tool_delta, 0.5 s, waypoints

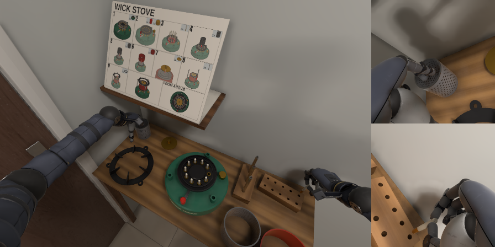R 461 650 294, 1 100 10, 8 -10 99, 0, tips 18 36 106, 19 55 108, 7 44 69, -10 41 61, -22 40 56. L -237 639 565, 0 100 0, -22 0 -98, 94, tips 15 8 124, 24 -102 126, 6 -102 126, -10 -40 66, -22 -39 60. Base. Camera 771, 0 72 69, 100 0 0

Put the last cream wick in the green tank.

R683488445500506439500t500502499i500498498m500500501r500500501l500500500 L500500500500500500499t500500500i500500500m500499500r499500500l500500500 B500500500
